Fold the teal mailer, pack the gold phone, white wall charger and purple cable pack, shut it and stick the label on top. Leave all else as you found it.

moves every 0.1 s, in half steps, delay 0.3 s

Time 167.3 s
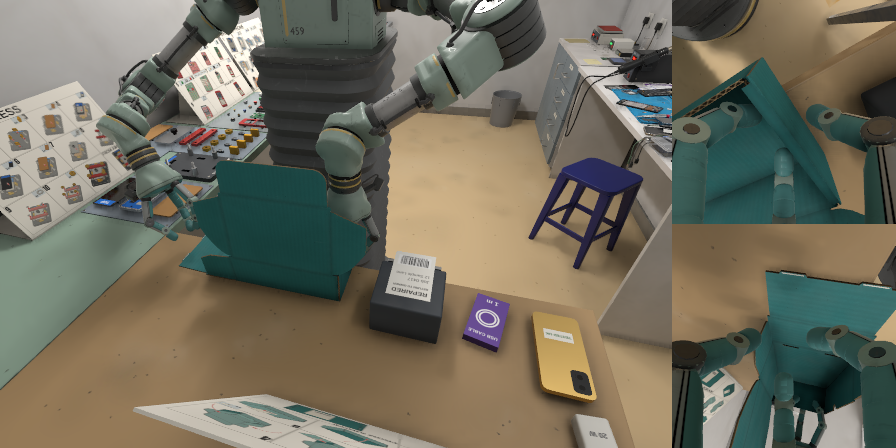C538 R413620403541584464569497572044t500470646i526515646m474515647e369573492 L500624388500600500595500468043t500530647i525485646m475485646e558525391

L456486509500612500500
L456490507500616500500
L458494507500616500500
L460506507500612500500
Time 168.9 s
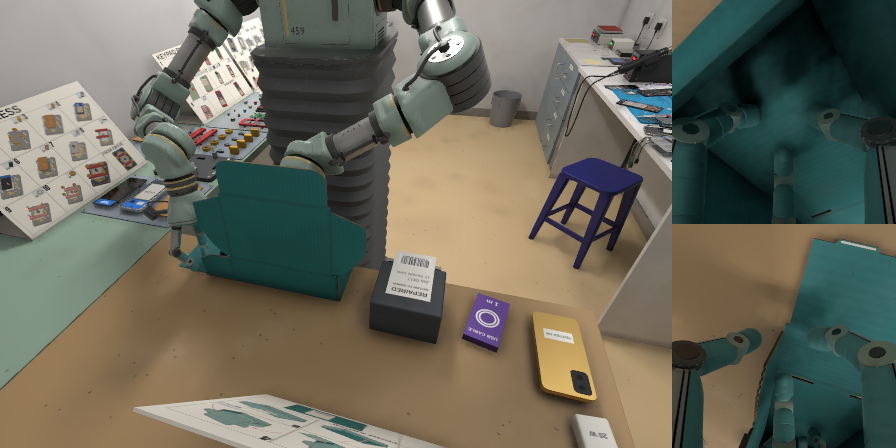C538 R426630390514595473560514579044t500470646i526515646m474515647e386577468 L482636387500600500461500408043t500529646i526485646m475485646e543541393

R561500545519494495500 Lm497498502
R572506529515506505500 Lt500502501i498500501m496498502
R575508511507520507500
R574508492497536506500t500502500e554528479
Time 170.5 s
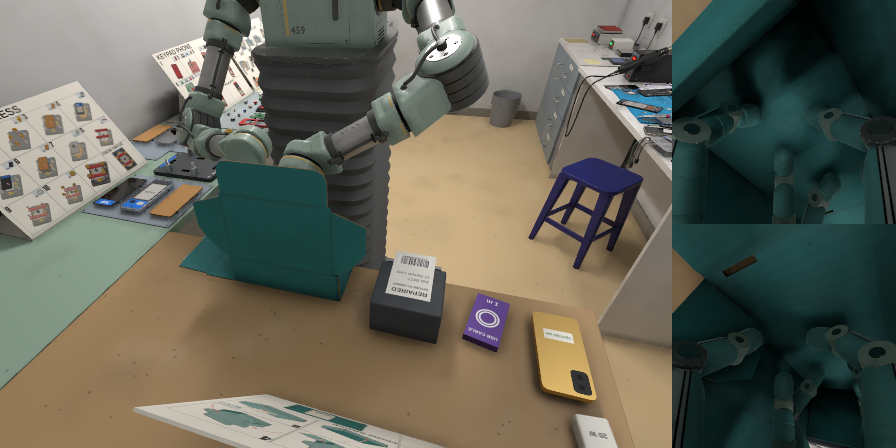C538 R461632387515588455596499529044t500471647i526515646m474515647e408590467 L482636388500600499460500408043t500530647i526485647m475486646e542542393

R445472549519434507500e437452491
R453452537516446503500 Lm493496502
R470428523510466502500 Lt500503500
R484416511506482501500 Li500500501
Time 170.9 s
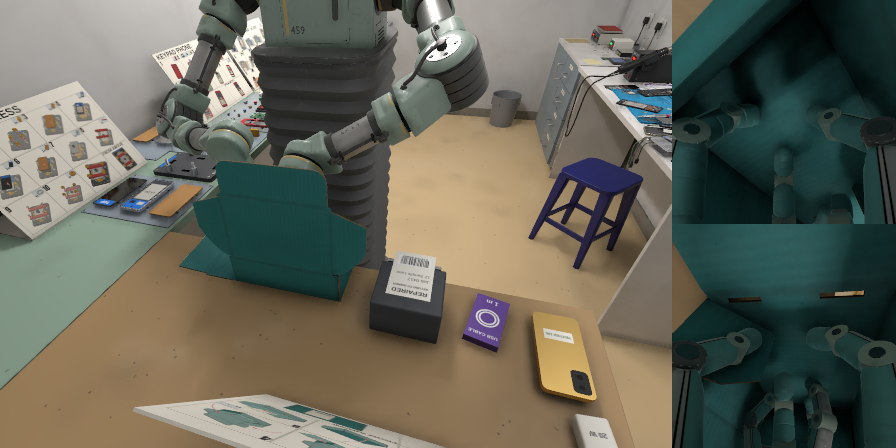C538 R455631397521594473579500561044t500470647i526515646m474515647e397584466 L482636388500600499460500408043t500530647i526485647m475485646e542542393

R493416507504492501500
R497438504
R500466502502498498500
Lt500500501m492496502
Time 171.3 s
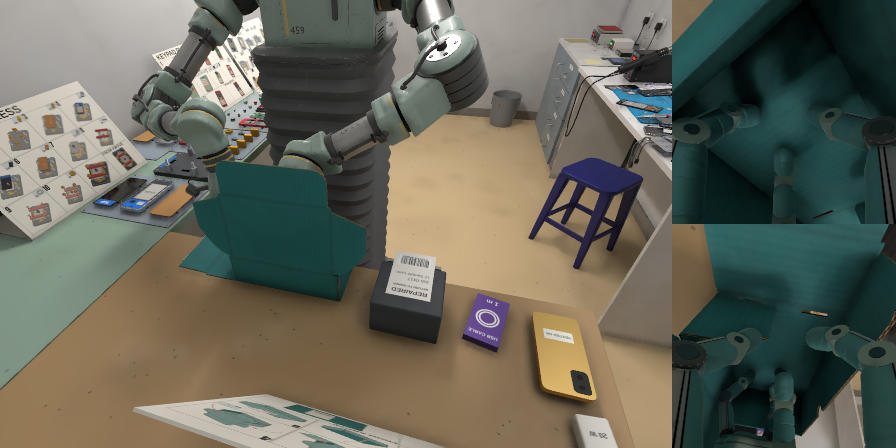C538 R448620403524596485561497579044t500470647i526515646m474515647e387574463 L482636388500600499460500408044t500531647i526485646m475485646e542542393

Lm492496503
Lt500499500
hold
Li501501501
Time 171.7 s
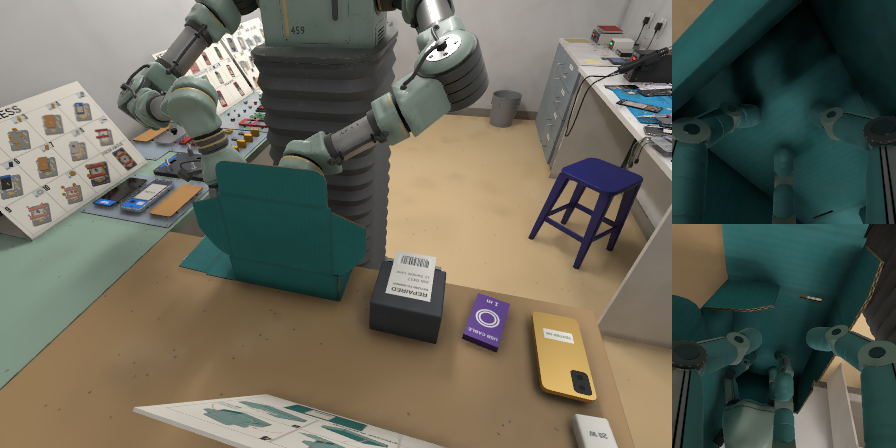C538 R447612403525596487559496581044t500470647i526515646m474515647e385569460 L482636388500600499460500408045t500532647i526485646m475485646e542541393

R500498500 Lt500499500
R498498500
Lm492496503
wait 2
R471500513506512501500 Lt500499500
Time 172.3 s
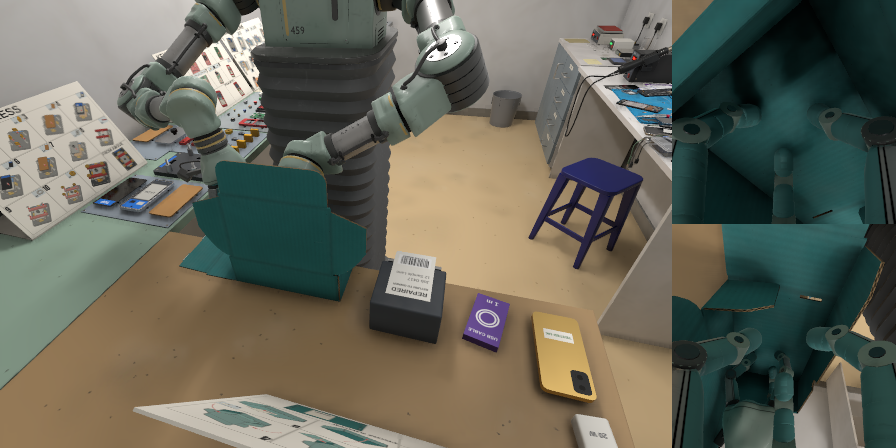C538 R447612403525596487559495581044t500470647i526515646m474515647e385569460 L482636388500600500460500408044t500531647i526485647m474485646e543541393

R441500526512526502500 Li501501501m491496503
R414500540518538503500e446480542
R414498552520544503500e446478546 Lt500499499
R456500568517544505500
R505504578513538506500
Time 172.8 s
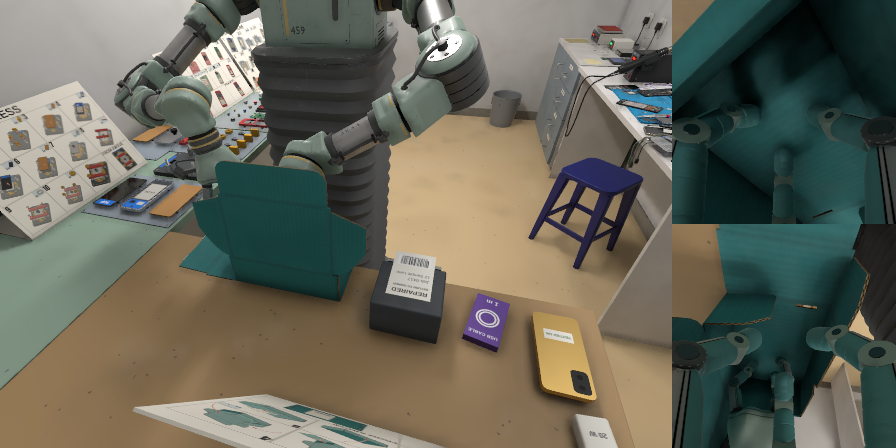C538 R442612405523597489565493576044t500470647i526515646m474515647e381567463 L482636388500600500460500408044t500530647i526485647m474485647e543541393

R532530564509524506500 Li501501501
R529560542506514503500 Lt500501501
R519578519 Lm490495503
R510576504
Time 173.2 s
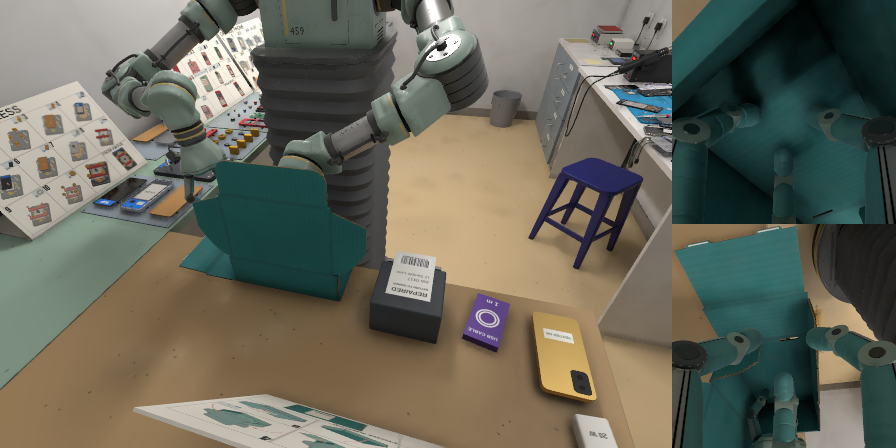C538 R433613417518598493583488554044t500470647i526515646m474515647e373564470 L482636388500600500460500408043t500529646i526485647m475485646e543542393

R511550482
R519522461500500502500e540520470
R514504442501498506500e541504450 Li502501501
R503500434502492511500e540494444
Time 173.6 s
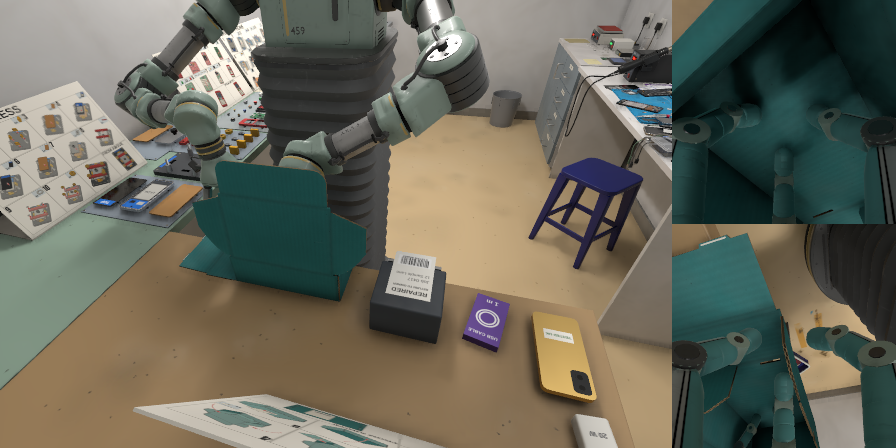C538 R437626422517598495587488548044t500470647i526515646m474515647e376572474 L482636388500600500460500408044t500530647i526485647m475485647e543542393

R504502432500478512500
R517504434498460512500i499500500 Lm489495503
R536506445494440509500i498499500
R548504457493428505500
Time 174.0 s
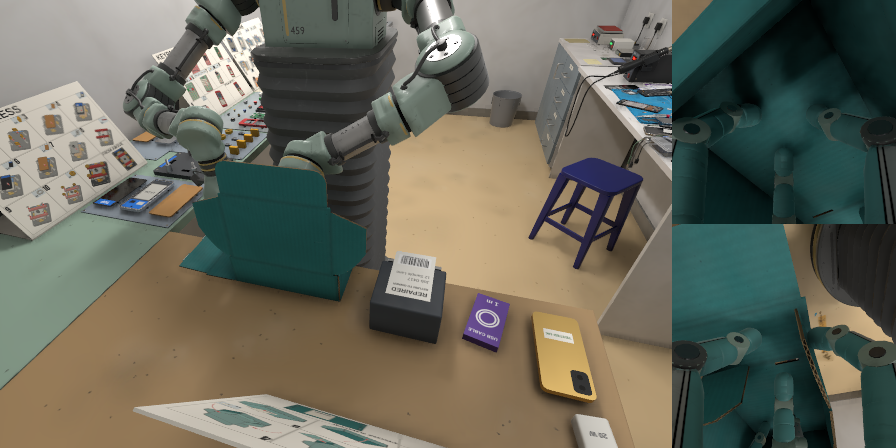C538 R438629413513599496586490550044t500470647i527515647m474515647e383573467 L482636388500600500460500408044t500530647i526485647m475485647e543542393

R555504473492426501500
R558502481491430494500i497499499 Lm489494503
R561498490492446478500
R563496497495460461500e520528514
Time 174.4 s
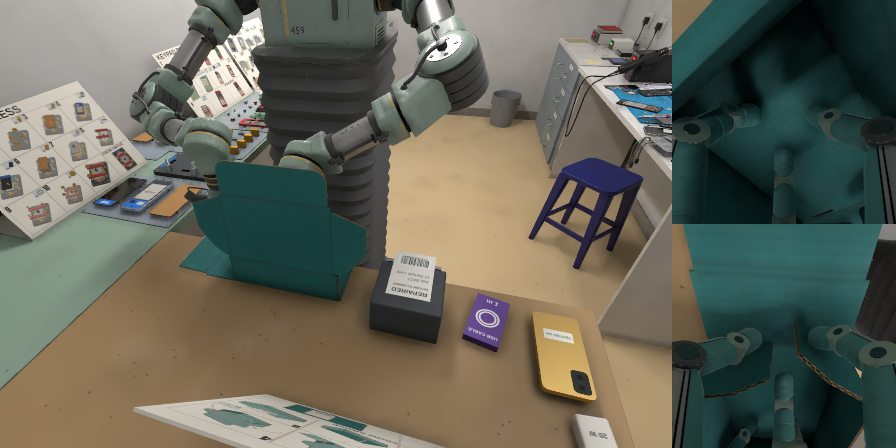C538 R444630402509600498564496577045t500470647i527516647m474515647e393573456 L482636388500600500460500408044t500530647i526485647m475485647e543542393

R558494508498472443500i498499500e506540536 Lt500500499
R552492519497476433500
R536492528493478434500 Lm488494503
R527492531489480443500 Lt500500501
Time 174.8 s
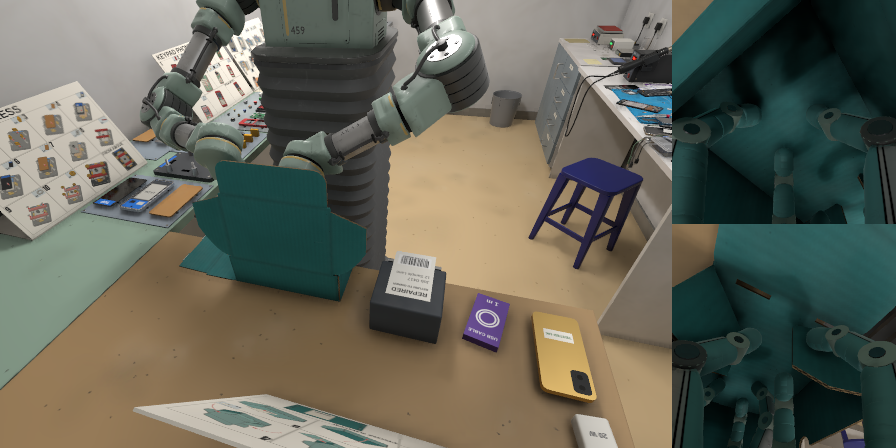C538 R456630399522598498530495595044t500470647i526515646m474515647e398575455 L482636388500600500460500408044t500530647i526485647m475485647e543542393

R515496521490488464500i499501500 Lt500500501
R507498507496496487500
R493500493504506515500
R481504481510514538500
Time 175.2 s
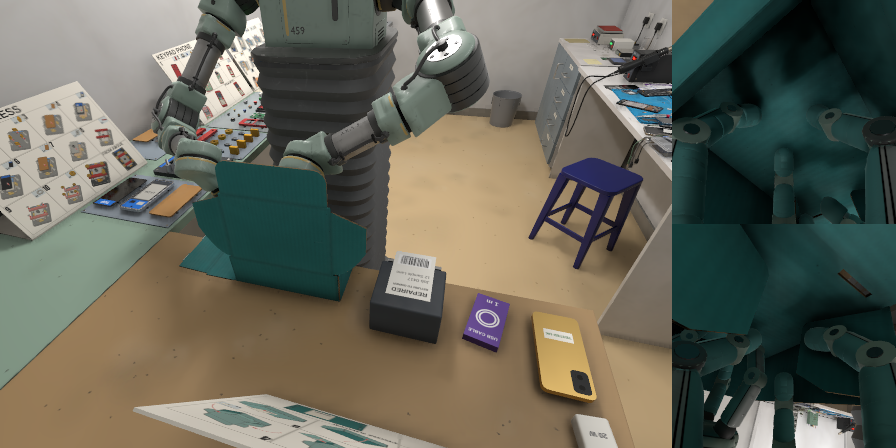C538 R465629403559580501512490599043t500470647i525514646m474515647e397583465 L482636388500600500460500408044t500530646i526485647m475485646e543542393

R468504474509520556500i500502500
R458504475507524566500 Li503501501
R450490483503524565500i501502500
R449472491500520557500i501501500e502452452 Lm487494503
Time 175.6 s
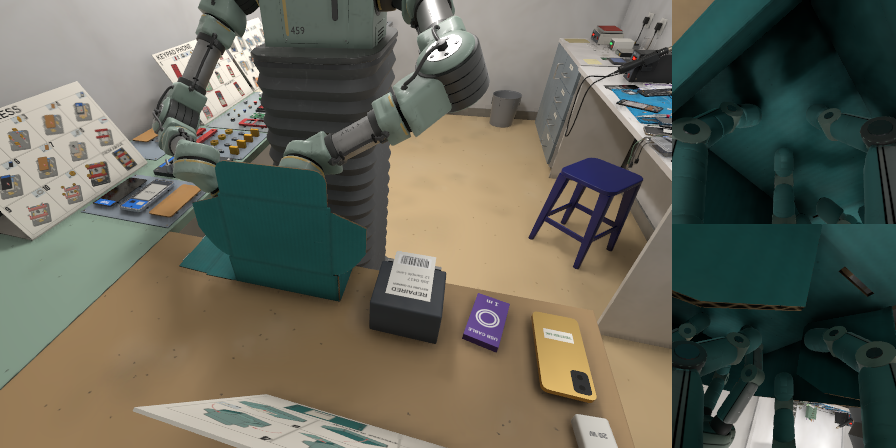C538 R464629403556583501514489598043t500470647i525514646m474515647e397583464 L482636388500600500460500408044t500530647i526485647m474485647e543542393

R460444497500514536500i501500500
R478422500501508518500
R488418500
R494428499500502502500i500499500 Li503502501
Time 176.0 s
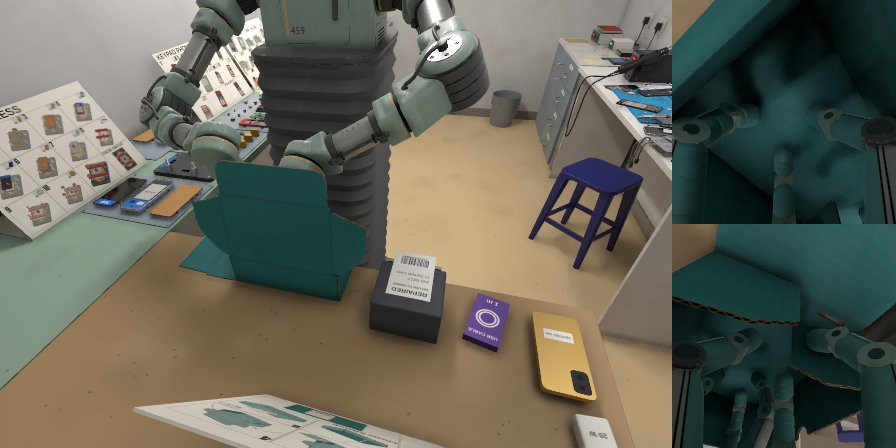C538 R454629399518598498532496595044t500470647i525516647m474515647e397573454 L482636388500600500460500408044t500530647i526485646m474485647e543542393

R498454500
hold
R500494502502500500500 Lt500501499
Lm487493502
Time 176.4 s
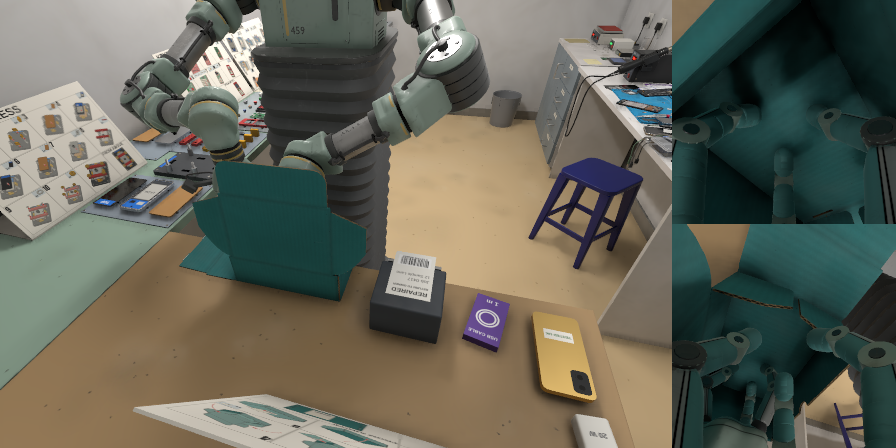C538 R450615399510599497536499593044t500470647i526515647m474515647e394563448 L482636388500600500460500408044t500530647i526485646m474485646e543542393

hold
Lt500500501
R494504513494510499500
R482512533482530497500 Li504502502m489495503
